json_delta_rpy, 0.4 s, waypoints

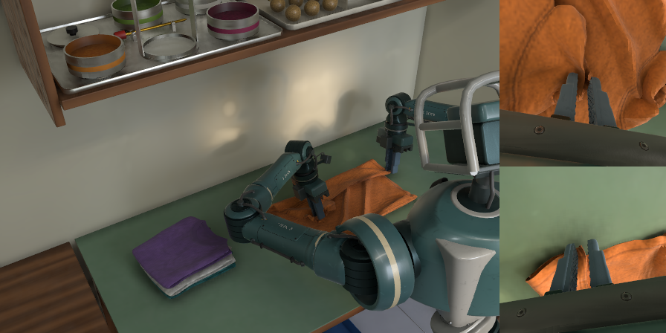R 574 -217 25, -19 12 -98, -97 -14 17, 14. L 476 92 29, -19 -21 -96, -97 -12 21, 14. Base. Camera -565 680 1075, 75 -28 -59, -38 -93 -4

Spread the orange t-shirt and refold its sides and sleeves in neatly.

{"right": {"position": {"x": -10.4, "y": -1.7, "z": 15.4}, "rotation": {"roll": 0.0, "pitch": -1.7, "yaw": 0.0}}, "left": {"position": {"x": -16.7, "y": -1.4, "z": 15.2}, "rotation": {"roll": 0.3, "pitch": -1.7, "yaw": 0.0}}}
